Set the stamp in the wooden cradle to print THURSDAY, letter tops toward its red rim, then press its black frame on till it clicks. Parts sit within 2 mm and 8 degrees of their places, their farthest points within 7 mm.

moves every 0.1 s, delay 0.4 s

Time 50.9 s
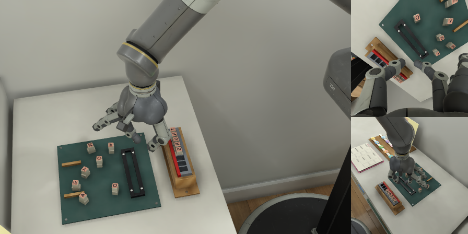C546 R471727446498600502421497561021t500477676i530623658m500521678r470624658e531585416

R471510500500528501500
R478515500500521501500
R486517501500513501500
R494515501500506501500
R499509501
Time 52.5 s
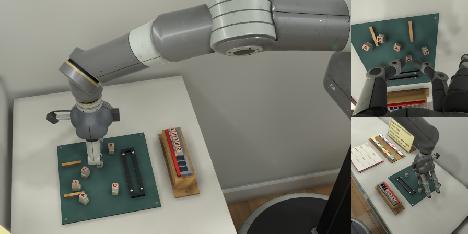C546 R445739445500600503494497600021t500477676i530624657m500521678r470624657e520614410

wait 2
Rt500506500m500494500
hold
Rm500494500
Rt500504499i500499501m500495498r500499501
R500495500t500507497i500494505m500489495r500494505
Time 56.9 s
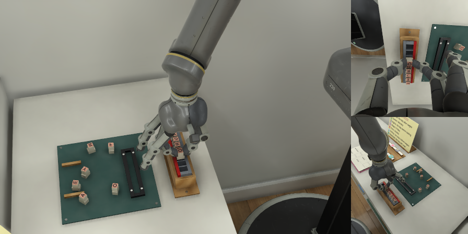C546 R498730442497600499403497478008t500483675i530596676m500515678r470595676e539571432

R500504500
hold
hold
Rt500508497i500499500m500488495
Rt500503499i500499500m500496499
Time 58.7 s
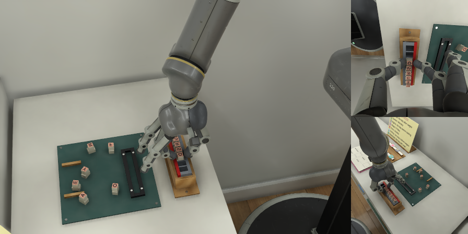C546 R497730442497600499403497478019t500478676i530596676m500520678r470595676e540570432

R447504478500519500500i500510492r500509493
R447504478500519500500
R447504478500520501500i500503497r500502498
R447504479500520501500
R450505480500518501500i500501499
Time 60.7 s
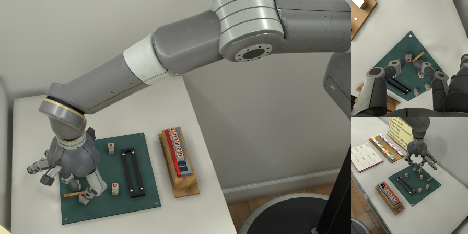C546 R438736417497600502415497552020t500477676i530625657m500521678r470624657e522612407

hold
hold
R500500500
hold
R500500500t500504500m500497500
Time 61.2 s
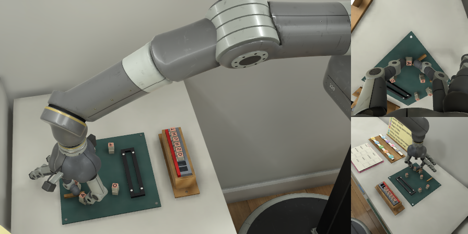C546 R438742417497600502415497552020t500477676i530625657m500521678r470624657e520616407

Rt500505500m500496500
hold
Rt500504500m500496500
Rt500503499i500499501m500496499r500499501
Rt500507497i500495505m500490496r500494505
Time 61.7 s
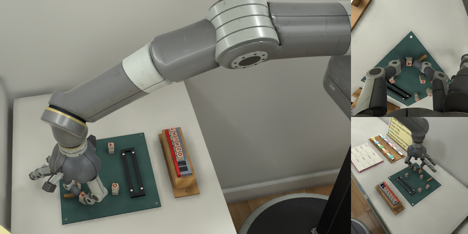C546 R438742417497600502415497552016t500480676i530625657m500519678r470624657e520615407

Rt500510495i500493506m500484493r500493506
Rt500510496i500493506r500492506
R500498500i500492506m500484494r500492506
R500491500i500492506r500492506
R501481501i500492506r500492505
R507469503500497500500i500492505r500492505
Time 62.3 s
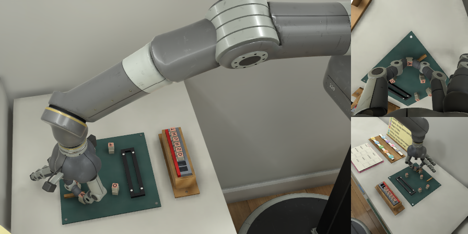C546 R438742417497600502415497552009t500483675i530620661m500516677r470619662e520615407

R517463506500493500500i500492505r500492505
R534472511500488500500i500493504r500492505
R549487516500483499500i500493504r500492505
R555494518500480499500
R555495519501479499500
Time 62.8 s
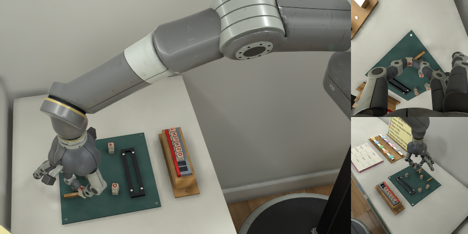C546 R441732418497600501413496549009t500483675i530608670m500515677r470607670e525603407

R556496519501479499500i500497501e520465516
R556496518500480499500e519469519
R553496517500481499500i500497501
R549497517500482499500i500496501
R542499514500485499500
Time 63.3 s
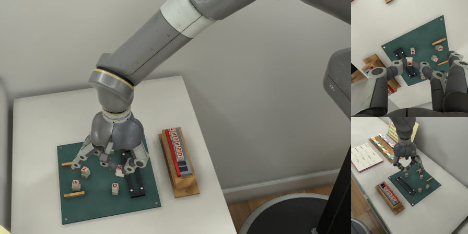C546 R468725427496600501401496517009t500483675i530600674m500515677r470598675e536580415

R532502511500488499500
R520505507501492499500
R510507504
R504506501500499499500
hold
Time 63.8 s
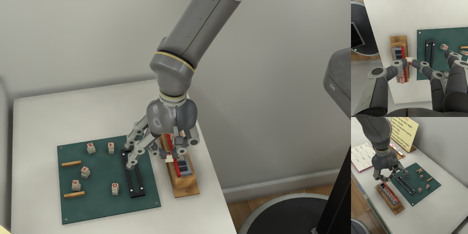C546 R495724436495600499402495483009t500483675i530594676m500515677r470598676e544567428

hold
hold
hold
hold
hold
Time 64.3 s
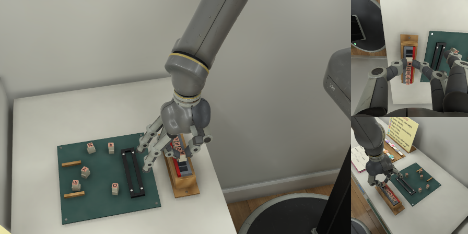C546 R499726438496600499403496477009t500483675i530594676m500515677r470598676e543568429

R500501500
R499503500500501500500
R499505500
R500505500
R501505500
R500505500
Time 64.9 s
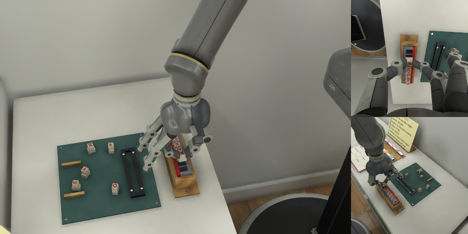C546 R499727437496600499403496478009t500483675i530594676m500515677r470598676e543569429

R500505500
R500504500
R500505500
R500505500
R500505500
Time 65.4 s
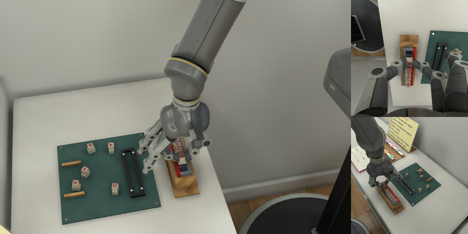C546 R498730437497600499402496478009t500483675i530594676m500515677r470598676e541570429

R500505500
hold
R500501500
R500500500
hold
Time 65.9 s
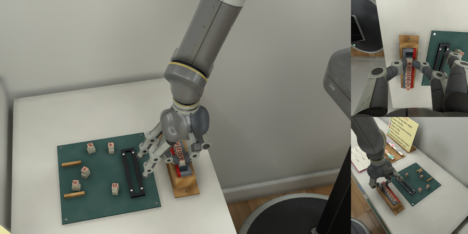C546 R499733437497600499402497478009t500483675i530594676m500515677r470598676e539572430

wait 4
Rt500505498m500492497
Rt500501500m500499500
Rt500498500m500501500
Rt500497500m500502500
Rt500498500
Ri500502499r500502499
R500496500
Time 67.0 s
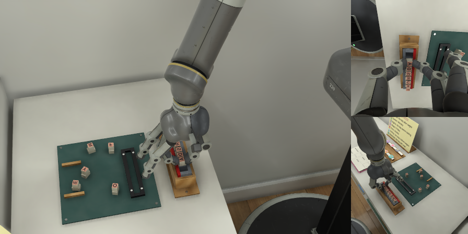C546 R499732437497600499402496478010t500483675i530594676m500517678r470598676e539572430

R500488500t500499500i500513493m500501500r500513492
R491483500500497500500t500498500i500517491r500515491
R475484500500490500500i500521488m500501500r500515490
R460490500500484500500i500514491r500513490
R450498501500480499500i500512491m500501500r500510492
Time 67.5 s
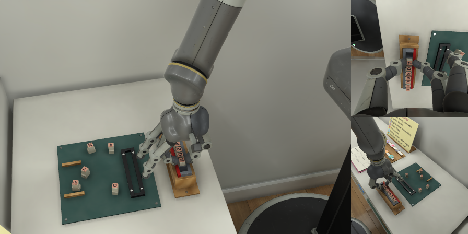C546 R499731437497600499402496478014t500481675i530596675m500518678r470600675e540571429

R445503501500478500500i500508494r500508493
R444505500500477500500i500506495r500505496
R445504500500477500500
R445504500500478501500i500501499
R446505500499479501500i500503497
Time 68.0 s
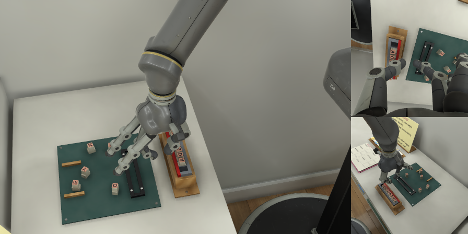C546 R479726437497600498412497453017t500479675i530620661m500519678r470621660e535576431

R449506501499480501500i500503497
R458510501500483502500
R470515500500488502500i500503497
R482516499500493501500
R492514500500497501500
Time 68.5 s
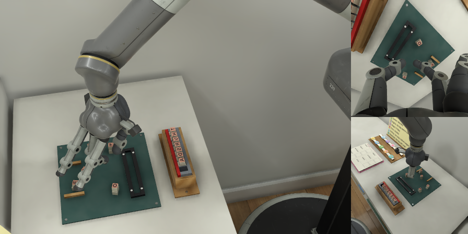C546 R449729437499600497440497420017t500479675i530623659m500519678r470624657e521595437

R498509500
hold
hold
hold
hold
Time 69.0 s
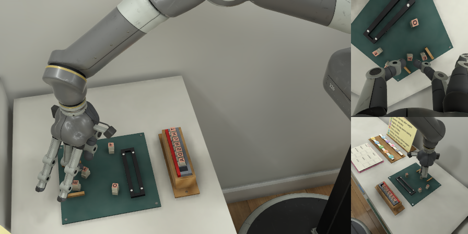C546 R437736437499600497454497411017t500479675i530622659m500519678r470624657e516607439

hold
R500506499
R500512499
R500514499
R500511499
R501507500500499500500
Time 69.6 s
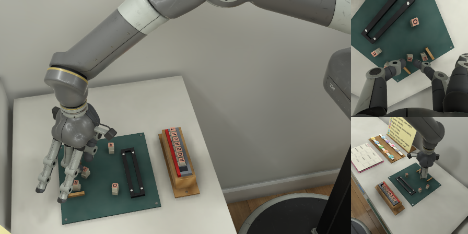C546 R437738437499600497454497411017t500479675i530622659m500519678r470624657e516607439

hold
hold
R500499500
hold
hold
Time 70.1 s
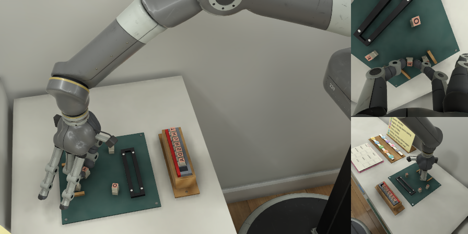C546 R437742437499600497455497411017t500479675i530622659m500519678r470624657e514611439

Rt500503500i500502498m500496500
hold
Rt500503500m500496500
Rt500500501i500503497
Rt500504499i500501499m500492497r500498501
Rt500508497i500498502m500486494r500494505
Rt500511495i500494505m500484493r500493506
Rt500511496i500492506r500492506
R500495500i500492506r500492506
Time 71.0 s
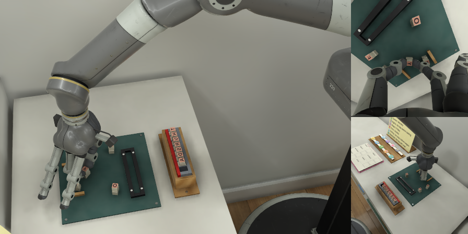C546 R437742437499600497455497411012t500481676i530621660m500516678r470624657e515610439

R500487500i500494504r500492506e503491496
R504475500500502500500i500494504m500485494r500492505
R511465499500505500500i500495503r500492505
R525466498500510500500i500494503r500493504
R544479497500517500500i500495503r500492504
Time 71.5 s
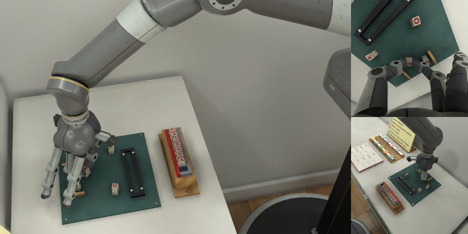C546 R437741437499600497455497411009t500482675i530612667m500514677r470613666e515608438

R555491496500521499500i500495503r500493504
R558495496500523499500i500494503r500494503
R557496496500523499500i500497502r500495502
R558496496500523499500
R557496496500522499500i500498501r500497501
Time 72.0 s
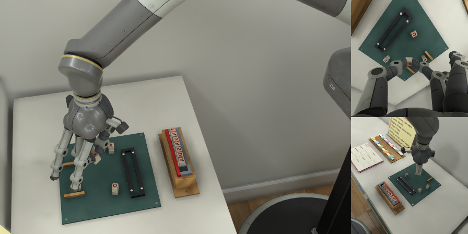C546 R455726436497600497434496425009t500482675i530603673m500514677r470601674e526587434

R554496497500521499500i500500499
R547498497500519499500
R538500497500515499500i500499500
R527503498500510499500i500496502
R515507499500506499500
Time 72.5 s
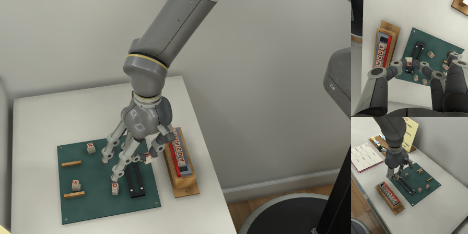C546 R484724434496600498410495456009t500482675i530599675m500514677r470595676e541570429

R507507499500503499500
hold
hold
hold
hold
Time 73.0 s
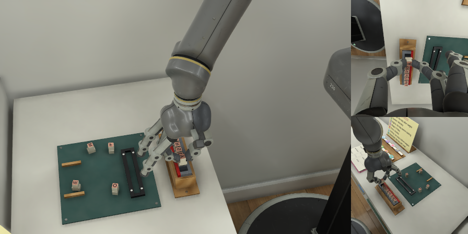C546 R499726433496600499403496477009t500482675i530596676m500514677r470595676e544567427

hold
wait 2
R499502500
R498504501500501500500
R498505501
R500505500t500511496i500499500m500486495
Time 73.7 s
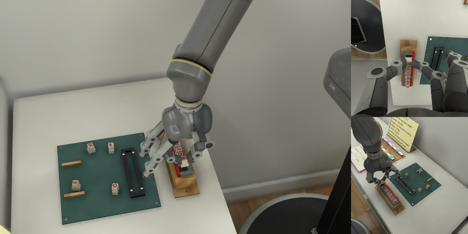C546 R500726433496600499403496478009t500482675i530596676m500514677r470595676e544568427

R500505500
R500504500
R500504500
R501505500
R500505500
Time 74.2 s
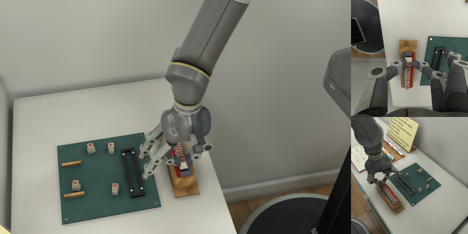C546 R499729433497600499402496478009t500483675i530595676m500514677r470595676e542570427

R500505500
R500505500
R500505500
R500503500
hold
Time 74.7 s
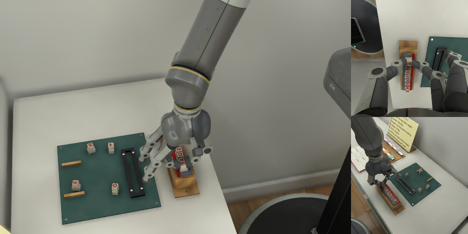C546 R499731433497600499402496479009t500483675i530595676m500515678r470595676e540571428

R500500500
hold
hold
hold
hold
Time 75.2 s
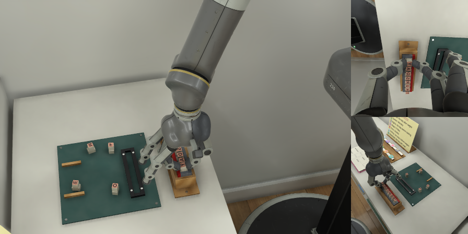C546 R499732433497600499402496478009t500483675i530595676m500515677r470595676e539572428

hold
hold
R500501500
R500502500
hold
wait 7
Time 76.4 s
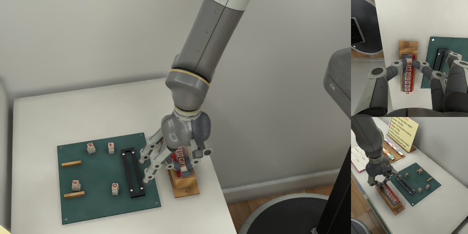C546 R499732433497600499402496478009t500483675i530595676m500515677r470595676e539572428

hold
hold
hold
hold
hold
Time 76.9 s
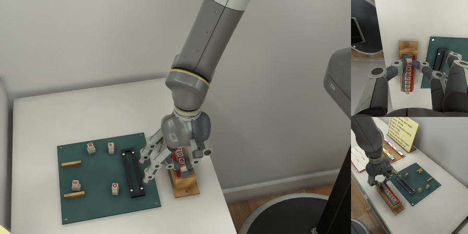C546 R499732433497600499402496478009t500483675i530595676m500515677r470595676e539572428

hold
hold
hold
hold
hold
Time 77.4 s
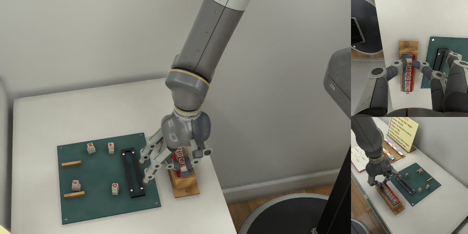C546 R499732433497600499402496478009t500483675i530595676m500515677r470595676e539572428

hold
hold
hold
hold
hold
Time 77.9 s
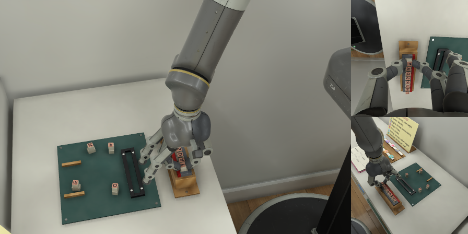C546 R499732433497600499402496478009t500483675i530595676m500515677r470595676e539572428

hold
hold
hold
hold
hold
